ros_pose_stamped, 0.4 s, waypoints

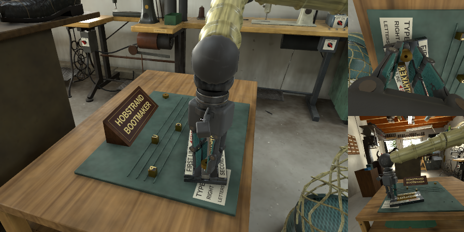R 619 297 71, 0 -1 -100, 93 -36 0, 23. Base. Camera 585 729 432, 22 -84 -50, -97 -25 0
pose: {position: {x: 0.6192, y: 0.2969, z: 0.0707}, orientation: {x: 0.824, y: 0.567, z: -0.002, w: 0.003}}
gripper: {position: 0.0229}
base: {forward: 0.0000, left: 0.0000, turn_left: 0.000}

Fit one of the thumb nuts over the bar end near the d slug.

pose: {position: {x: 0.6197, y: 0.2966, z: 0.0643}, orientation: {x: 0.824, y: 0.567, z: -0.002, w: 0.003}}
gripper: {position: 0.0209}
